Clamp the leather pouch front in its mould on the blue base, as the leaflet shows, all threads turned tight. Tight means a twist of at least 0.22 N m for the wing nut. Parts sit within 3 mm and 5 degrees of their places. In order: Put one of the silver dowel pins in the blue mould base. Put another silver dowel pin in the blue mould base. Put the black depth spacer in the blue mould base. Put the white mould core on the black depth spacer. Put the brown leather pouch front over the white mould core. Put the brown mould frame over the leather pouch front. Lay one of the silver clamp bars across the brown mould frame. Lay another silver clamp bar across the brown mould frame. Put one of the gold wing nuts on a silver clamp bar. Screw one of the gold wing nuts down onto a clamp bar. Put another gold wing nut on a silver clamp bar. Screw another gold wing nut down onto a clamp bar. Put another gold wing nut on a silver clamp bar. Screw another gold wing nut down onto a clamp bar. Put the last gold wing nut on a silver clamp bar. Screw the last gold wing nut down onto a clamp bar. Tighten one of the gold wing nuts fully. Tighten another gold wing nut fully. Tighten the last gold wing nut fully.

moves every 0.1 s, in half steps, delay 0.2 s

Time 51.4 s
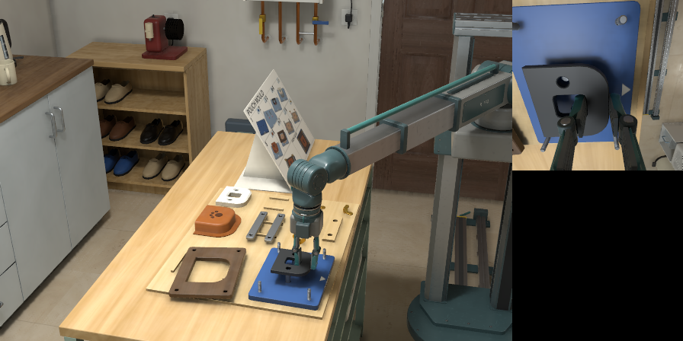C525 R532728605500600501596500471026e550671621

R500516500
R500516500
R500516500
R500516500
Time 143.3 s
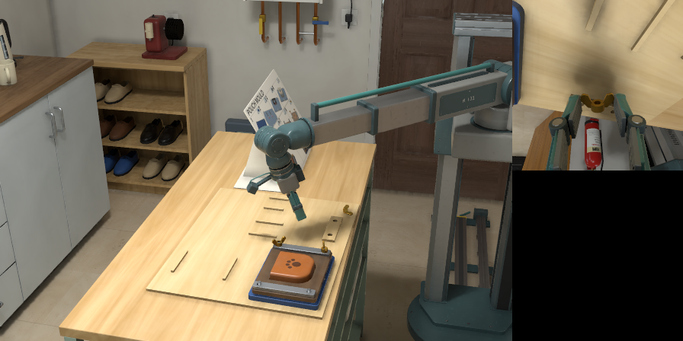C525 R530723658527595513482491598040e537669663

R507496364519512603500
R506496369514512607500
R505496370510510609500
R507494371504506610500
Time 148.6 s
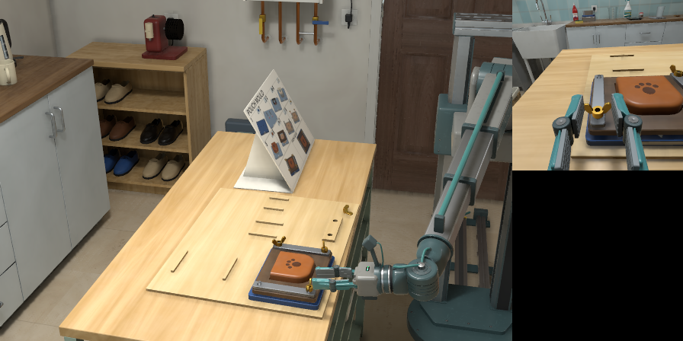C525 R538724580405520525526501597028e604710587

R505496494471498387500
R505496494471498387500
R506494492470498389500
R505492494472498393500
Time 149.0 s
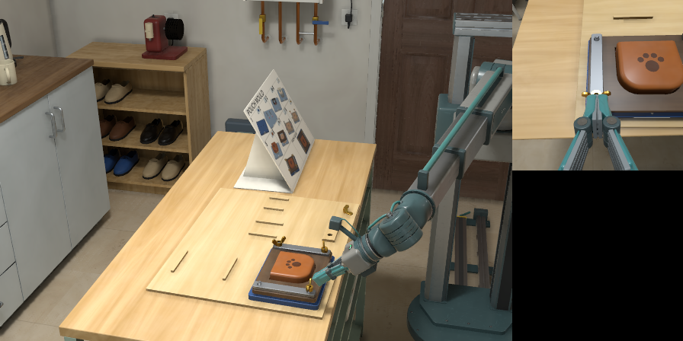C525 R538724580433572518526500597000e592684590

R505490494475498405500
R504490495478498418500
R502492497486500445500
R500496500492500467500
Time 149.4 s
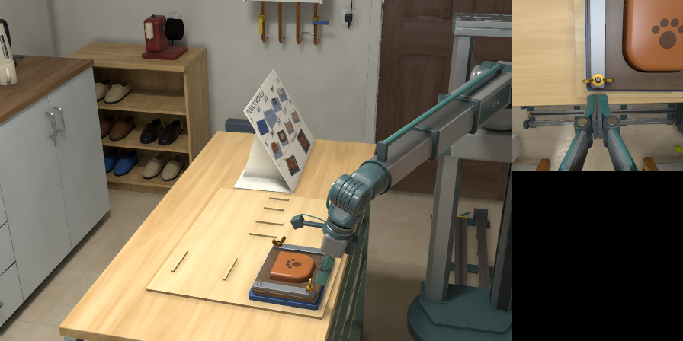C525 R539723579481598505525500597000e568668595

hold
hold
hold
hold
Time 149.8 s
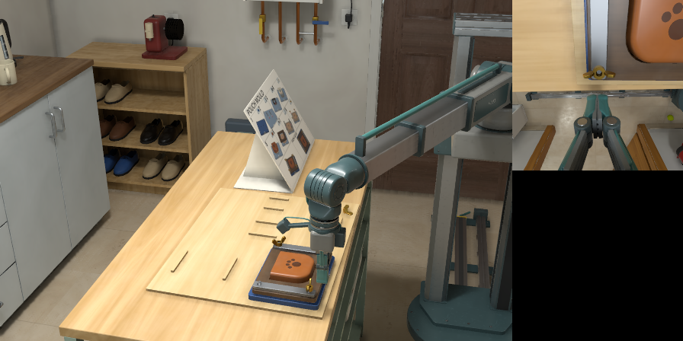C525 R539722579500600500524500597000e556665597

R499516502
R499528504502502501500
R499532502
R492526497
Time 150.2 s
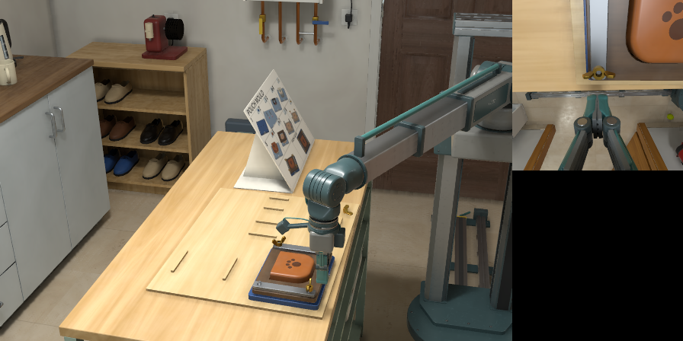C525 R539723579501600500525500597000e555665597

R459516475
R422508461
R405504481
R415502522
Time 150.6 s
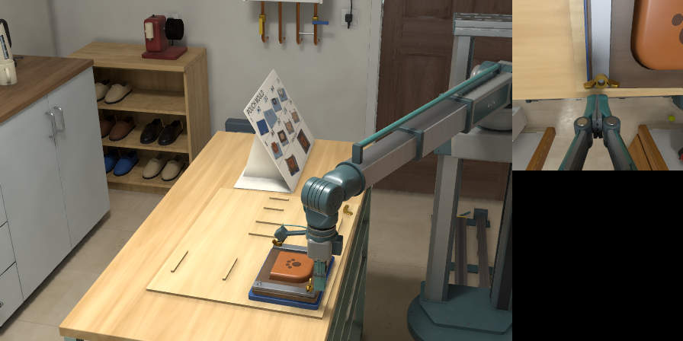C525 R536727577500600500525500597000e554669597

R447500566
R488498588
R534498582
R566500563
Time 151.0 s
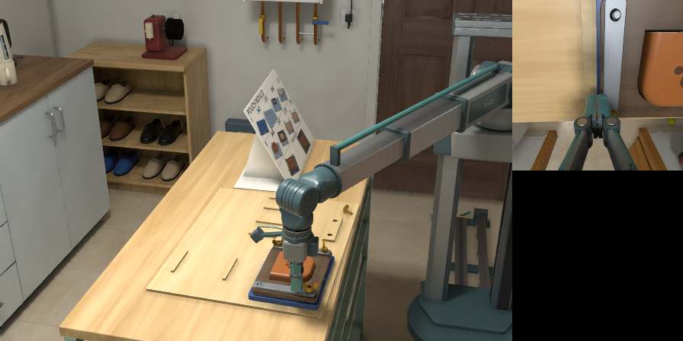C525 R524727580500600500525500597000e542670596

R586500521
R590500481
R568500443
R536502420
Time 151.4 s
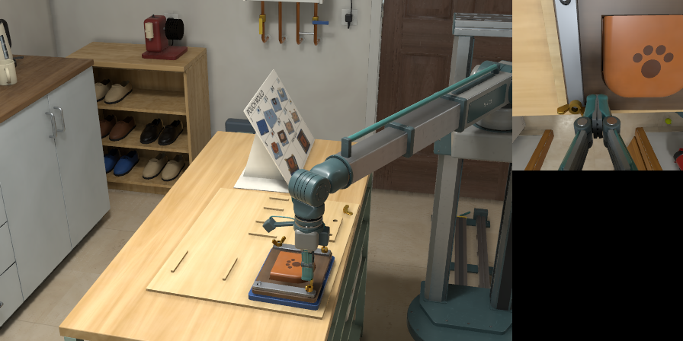C525 R533727589500600500525500597000e549670607

R493502411
R456502421
R426500451
R411500490
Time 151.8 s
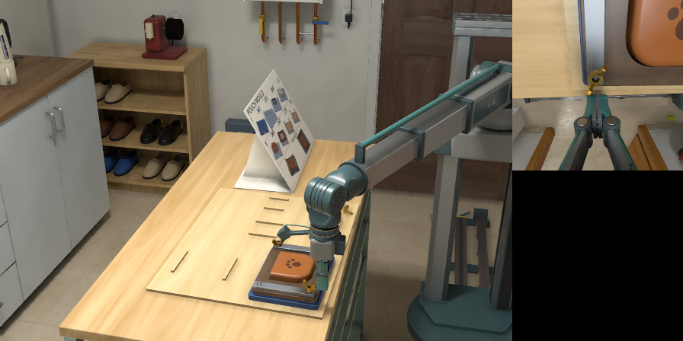C525 R539727578500600501525499597000e556670598

R416500533
R439500564
R479500586
R519500590
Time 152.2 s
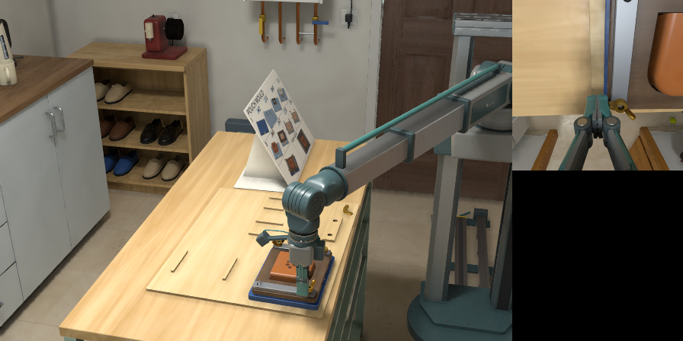C525 R526727576500600501525499597000e545670592

R555500570
R582500537
R589502493
R579502456
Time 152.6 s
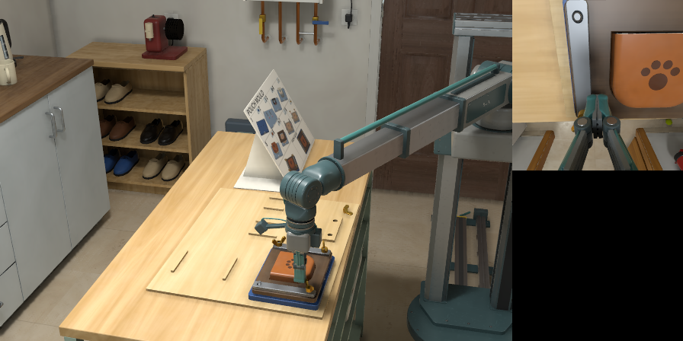C525 R528727588500600500525500597000e545670605

R546502427
R509500410
R467500416
R435500436
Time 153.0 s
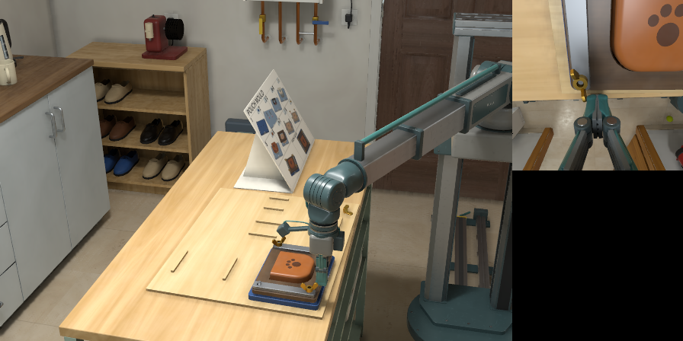C525 R540727582500600501525500597000e556670602

R416500479
R410500519
R432502557
R463502582
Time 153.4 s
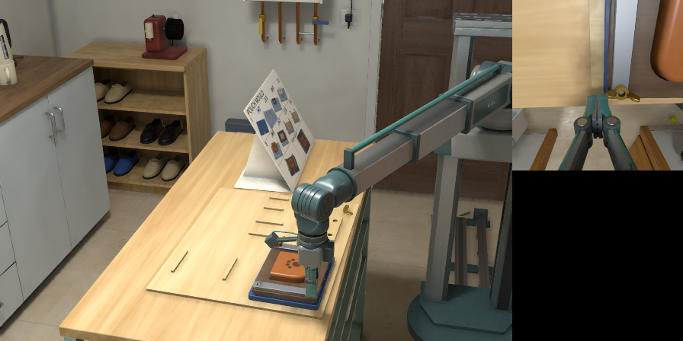C525 R531727573500600501525499597000e549670591

R507500589
R544500579
R574500549
R590500509
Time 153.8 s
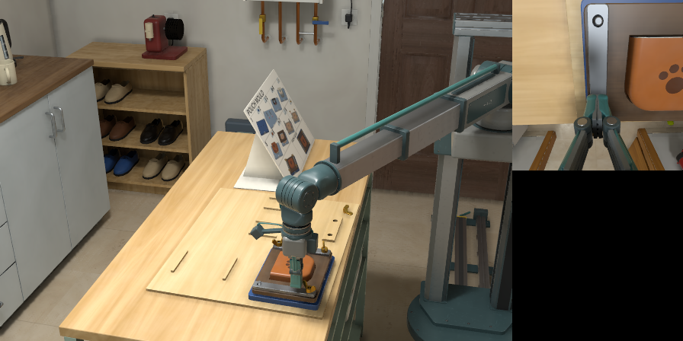C525 R525728585500600500525500597000e542670600

R584500467
R561500436
R520502415
R481502410
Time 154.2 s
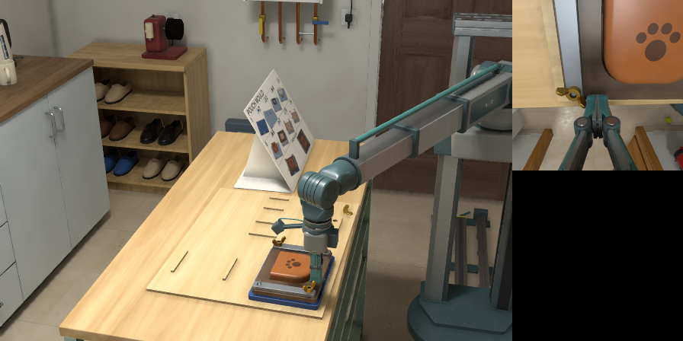C525 R538728587500600500525500597000e554670605

R445502430
R419502461
R413500508
R420500546
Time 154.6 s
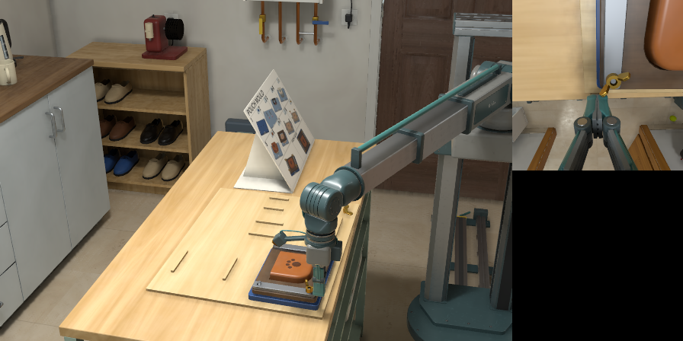C525 R535728574500600501525499597000e553670593

R455500576
R490500592
R533500584
R566500563
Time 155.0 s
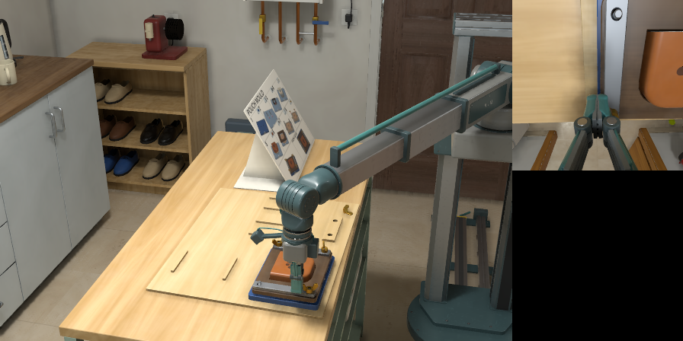C525 R524728580500600500525500597000e542671596

R585500520
R589502480
R568502443
R538502424
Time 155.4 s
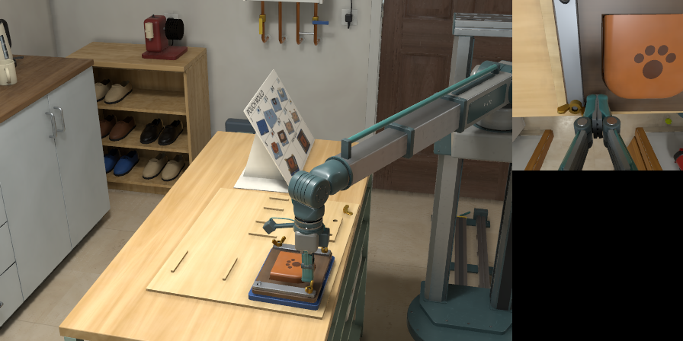C525 R533728589500600500525500597000e549671607

R506500430
R483498455
R480478480
R485462494
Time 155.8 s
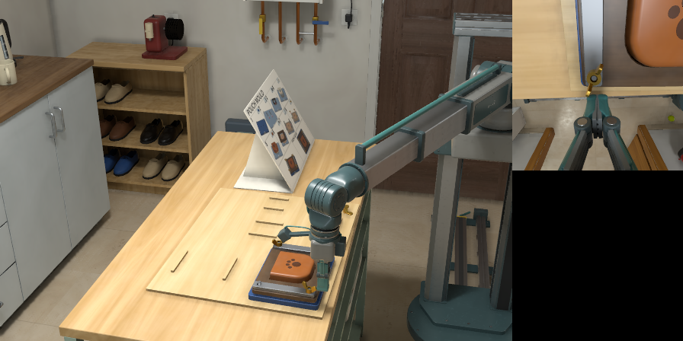C525 R539728579500600501525499597000e556671598

R490460500
hold
hold
hold
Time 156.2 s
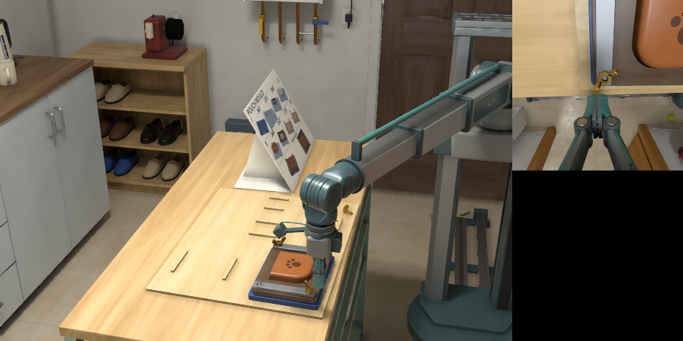C525 R537723577500600500525500597000e554667595

hold
R506494522500502500521
R513490547502506501500
R522488582503514502500
R528492607503520502500
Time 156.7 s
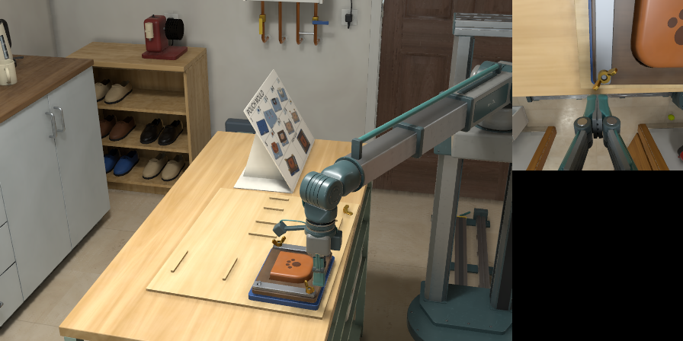C525 R537723578500600500525500597000e554666596

R533496628506526502500
R536498637508532503500
R536500640509536504500
R538500641509540504500
